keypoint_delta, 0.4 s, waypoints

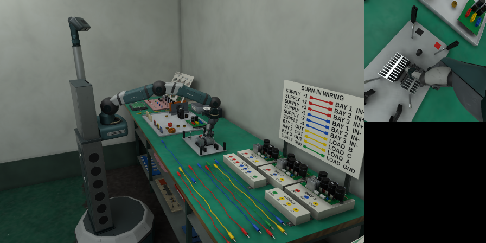R 173 690 1618, 9 80 -59, -20 59 78, 0, tips 73 45 109, 21 43 117, 6 35 74. Base. Camera 1527, -1 33 94, 100 3 0

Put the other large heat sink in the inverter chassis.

R500500500502498497500503504t514474494i500500500m500500500 B500500500
